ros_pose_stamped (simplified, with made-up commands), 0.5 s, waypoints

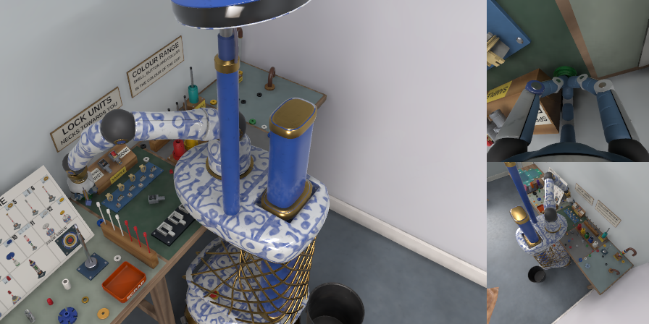R 519 284 21, 31 -15 -94, 81 55 18, 0, tips 0 -7 146, 7 4 142, -8 5 144. Base. Camera -625 876 1376, 40 -56 -72, -81 -58 0
pose: {position: {x: 0.5191, y: 0.2838, z: 0.0212}, orientation: {x: 0.472, y: 0.864, z: 0.007, w: 0.173}}
gripper: {position: 0.0000}
thumb: {thumb_x: 0.0000, thumb_y: -0.0073, thumb_z: 0.1463}
index: {index_x: 0.0065, index_y: 0.0039, index_z: 0.1420}
middle: {middle_x: -0.0079, middle_y: 0.0046, middle_z: 0.1438}
base: {forward: 0.0000, left: 0.0000, turn_left: 0.000}

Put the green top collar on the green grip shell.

pose: {position: {x: 0.5120, y: 0.2868, z: 0.0207}, orientation: {x: 0.472, y: 0.864, z: 0.007, w: 0.173}}
thumb: {thumb_x: 0.0000, thumb_y: -0.0083, thumb_z: 0.1473}
index: {index_x: 0.0043, index_y: 0.0005, index_z: 0.1425}
middle: {middle_x: -0.0066, middle_y: 0.0041, middle_z: 0.1464}
base: {forward: -0.0001, left: 0.0001, turn_left: 0.000}
